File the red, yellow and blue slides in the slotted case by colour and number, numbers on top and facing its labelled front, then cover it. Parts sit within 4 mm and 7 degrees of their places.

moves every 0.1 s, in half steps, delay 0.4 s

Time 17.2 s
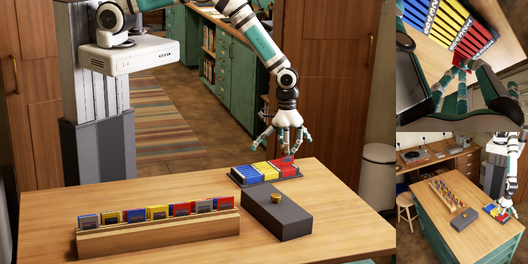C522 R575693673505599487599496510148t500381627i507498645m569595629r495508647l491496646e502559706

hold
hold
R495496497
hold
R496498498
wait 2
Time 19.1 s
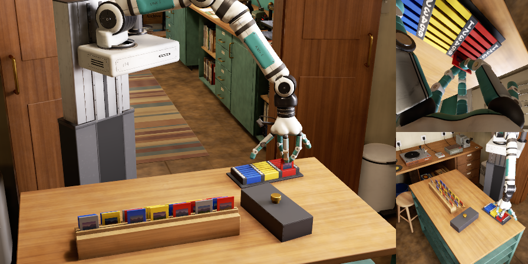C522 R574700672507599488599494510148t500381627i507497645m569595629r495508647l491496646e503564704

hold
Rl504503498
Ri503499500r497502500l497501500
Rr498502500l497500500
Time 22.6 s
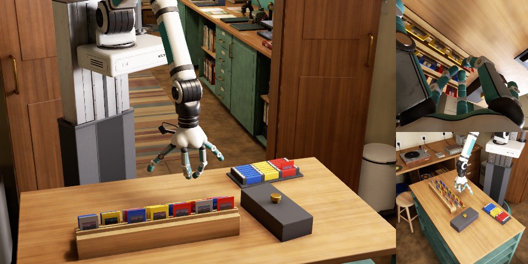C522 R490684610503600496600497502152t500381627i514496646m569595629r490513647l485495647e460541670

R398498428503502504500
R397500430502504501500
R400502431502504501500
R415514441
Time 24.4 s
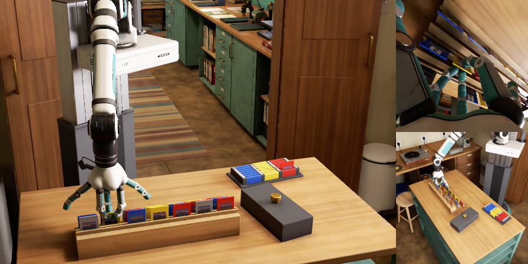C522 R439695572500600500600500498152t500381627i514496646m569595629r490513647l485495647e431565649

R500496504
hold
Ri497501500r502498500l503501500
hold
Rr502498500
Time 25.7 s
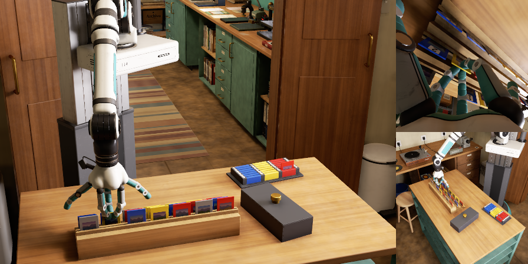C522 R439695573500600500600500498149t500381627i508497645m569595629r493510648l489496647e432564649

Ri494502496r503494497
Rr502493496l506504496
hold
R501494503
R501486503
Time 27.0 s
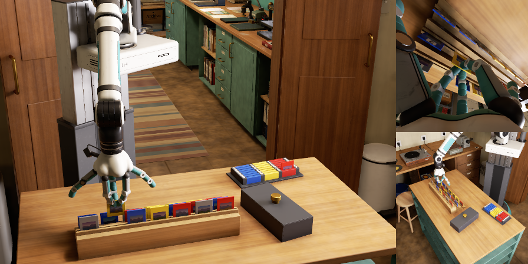C522 R447685578501600499600499499149t500381627i507498645m569595629r494509647l491497646e435553654

R600498578
R600498578498498499500
R598498577496496498500
R597498578497496496500
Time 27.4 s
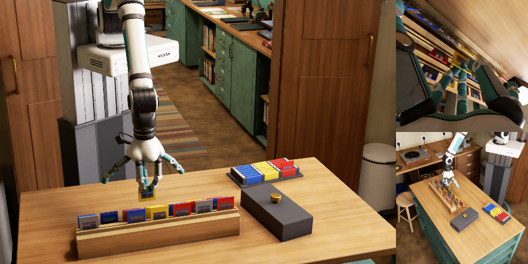C522 R465684593501600497600499501149t500381627i507498645m569595629r494509647l491497646e444546659

R598498577497498496500
R598500577498498499500
R598498577498496499500
R598498577497496496500
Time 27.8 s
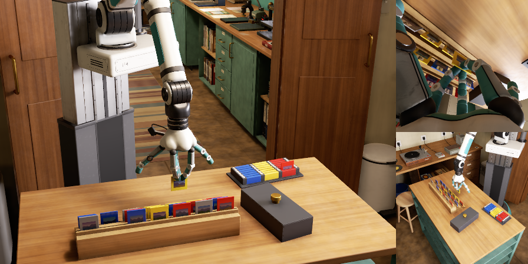C522 R488684610502600494600499503149t500381627i507498645m569595629r494509647l491497646e456541668

R598498577497498496500
R598498577496498498500
R596498576498496499500
R596498576499496497500
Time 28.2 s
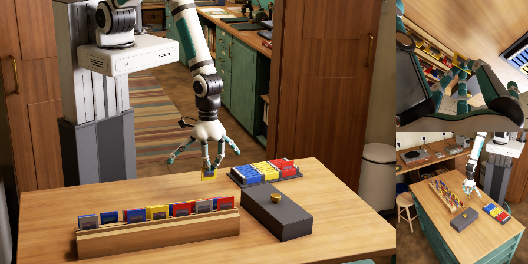C522 R513684630503600492600497505149t500381627i507498645m569595629r494509647l491497646e471538679

R598498577497498496500
R596502576496498498500
R590510570
R582522564499496497500
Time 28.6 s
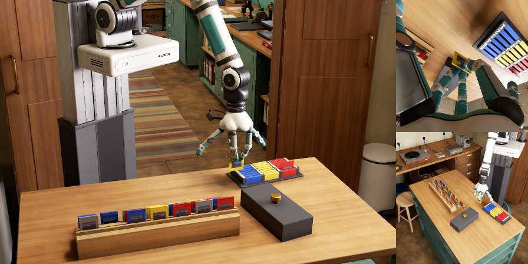C522 R535684647504599490600497507149t500381627i507498645m569595629r494509647l491497646e482540690

R556534544
R528540523
R507530508499500497500
R499516502
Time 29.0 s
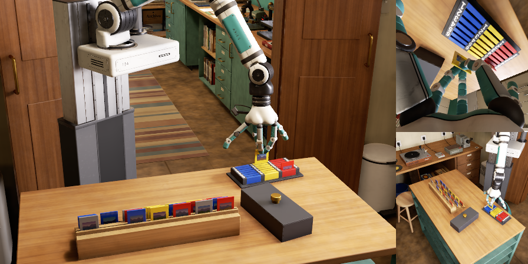C522 R553686661504599488600497508149t500381627i507498645m569595629r494509647l491497646e490544698

hold
R497500501
hold
hold
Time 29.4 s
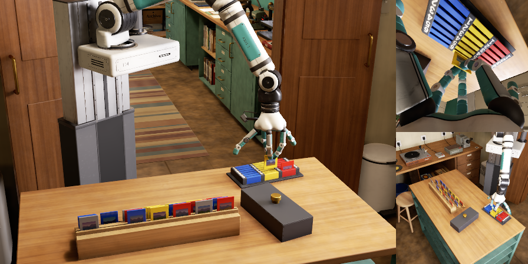C522 R559693666505599487599496509149t500381627i507498645m569595629r494509647l491497646e497552701

R496498498
hold
R496498498
R495498497
R495498497
hold
R496498498
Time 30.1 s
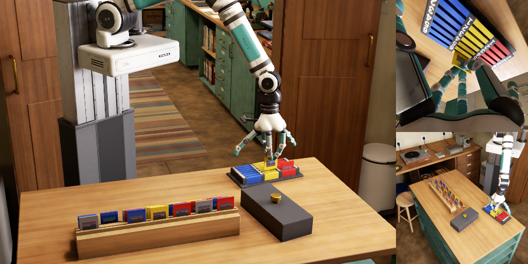C522 R559694666506599487599496510149t500381627i507498645m569595629r494509647l491497646e497553700

hold
hold
R497502501
R496506500501498498500
R496510500
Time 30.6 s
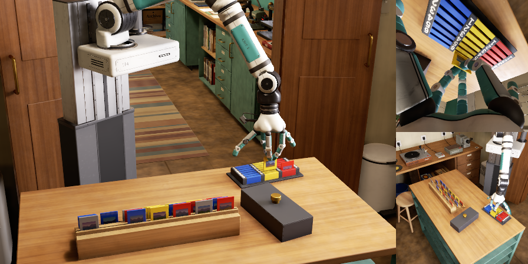C522 R559694665506599487599496510149t500381627i507498645m569595629r494509647l491497646e497553700

R496512498
R498512499
R497510501
R497512501
R498512499
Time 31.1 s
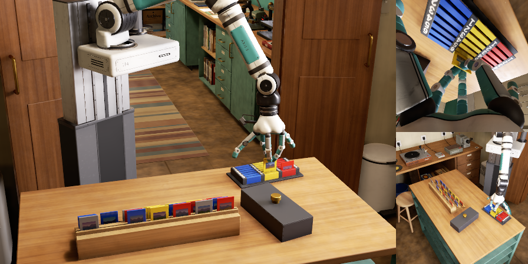C522 R559696665506599488599495510149t500381627i507498645m569595629r494509647l491497646e497554700

R498512499
R497510501
R496506500
hold
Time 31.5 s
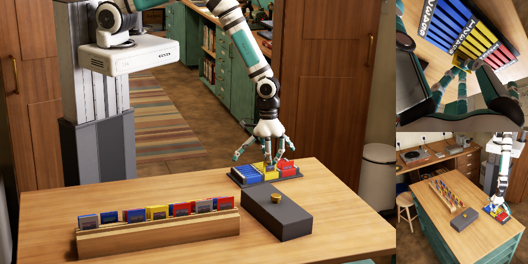C522 R559699665506599488599495510149t500381627i507498645m569595629r494510647l491497646e498556699

R497500501l505503497
hold
hold
hold
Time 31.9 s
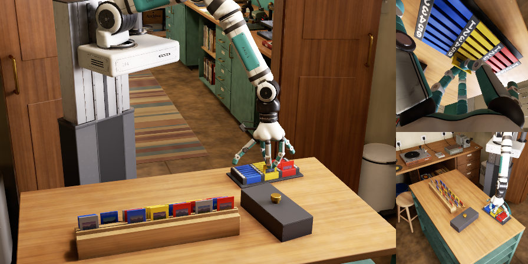C522 R559702665506599487599495510149t500381627i507498645m569595629r494510647l491497646e499558699

Ri503499500r498502500l497499500
hold
Rr498502500l497499500
Ri503499500r498502500l497499500
Ri504498502l497499500
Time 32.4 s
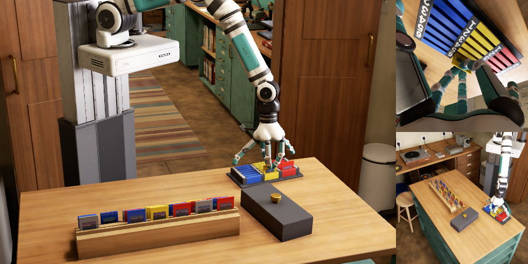C522 R559702665506599487599495510149t500381627i507498644m569595629r494510647l490497647e499558699

Ri504498502
hold
hold
hold
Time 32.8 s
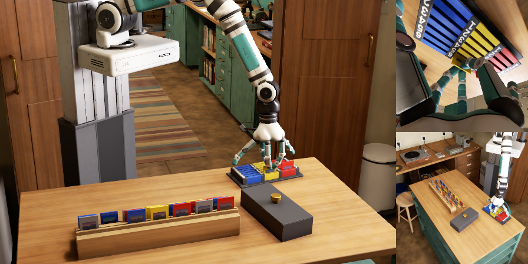C522 R559702665506599488599495510151t500381627i510497644m569595629r492512647l487496646e499558699

hold
hold
Rr499500500
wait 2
R497494501
R496488500
R489476495
R474468485
R444468465502502501500
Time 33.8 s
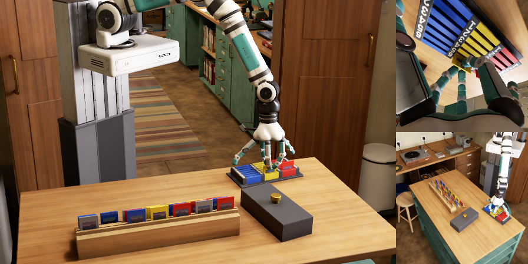C522 R559702665506599488599495510152t500381627i513496646m569595629r490513647l485495646e499558699

R414474448504502502500
R398484437504502502500
R392492434504504502500
R392496434504504502500
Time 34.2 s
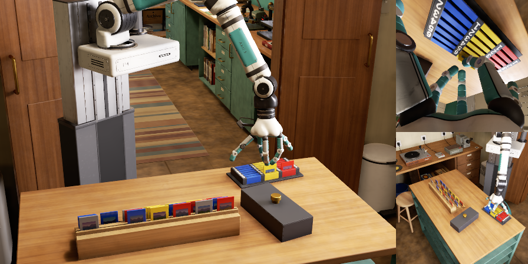C522 R555697663506599488599495510152t500381627i513496646m569595629r490513647l485495646e496554698

R392498434504502502500
R390498433504504502500
R390500433
R391498431502504501500
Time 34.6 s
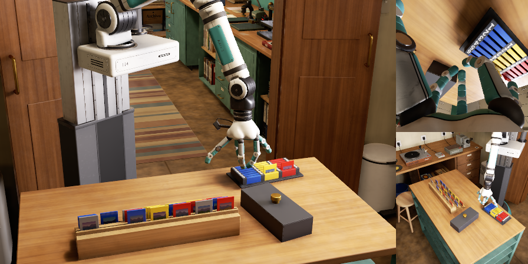C522 R533694649505599490600496508152t500381627i513496646m569595629r490513647l485495646e487546689

R391498431503504504500
R391498431503504504500
R390498433
R392498434502502501500
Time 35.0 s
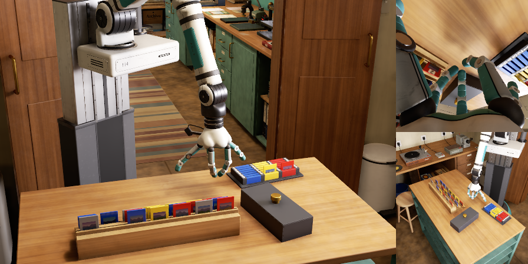C522 R509694633504600493600496505152t500381627i513496646m569595629r490513647l485495646e474543678

R392498434504504502500
R390500433503504504500
R392500434503504504500
R392498434
